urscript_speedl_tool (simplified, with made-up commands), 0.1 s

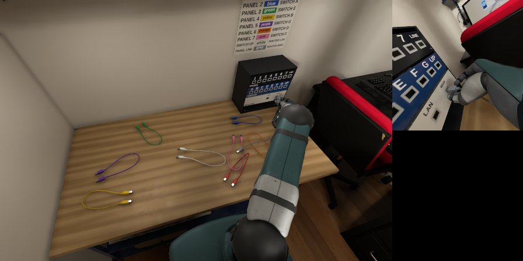R 476 673 830, -18 26 95, 98 0 19, 12, tips 15 28 124, 15 65 125, 7 43 74. Base. Head -15 49. Camera 1562, 0 75 66, 100 0 0

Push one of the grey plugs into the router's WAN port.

speedl(in_tool([0.000, 0.000, 0.000, 0.00, 0.00, 0.00]), a=5)
rq_move(238)
set_thumb([0.001, 0.014, 0.000])
set_index([0.001, -0.021, 0.001])
set_middle([0.000, 0.000, 0.000])
set_base([0.000, 0.000, 0.00])
set_head([0.00, 0.00])
